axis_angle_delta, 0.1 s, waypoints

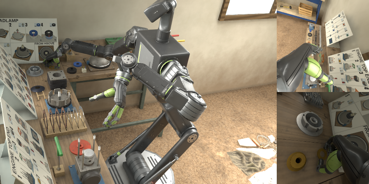R 452 -637 -4, -1 -1 -100, 86 -51 -1, 21, tips 17 21 107, 17 71 107, 6 44 68, -10 40 60, -21 40 55. L 475 388 430, 79 -3 -61, 19 -94 29, 96, tips 15 12 123, 21 -106 124, 4 -106 125, -13 -107 122, -28 -104 102. Base. Camera 808 1262 1186, -40 -72 -57, -91 40 14

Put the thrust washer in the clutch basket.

right position: 0.0 0.1 0.2; rotation: 0.49 0.52 0.70 0.2; gripper: 0.6; thumb: 0.0 0.2 -0.1; index: 0.0 -0.3 -0.1; middle: 0.0 0.0 -0.3; ring: 0.0 0.1 -0.2; little: 0.0 0.1 -0.2
left position: -0.1 0.0 0.0
base: 0.0 0.0 0.0
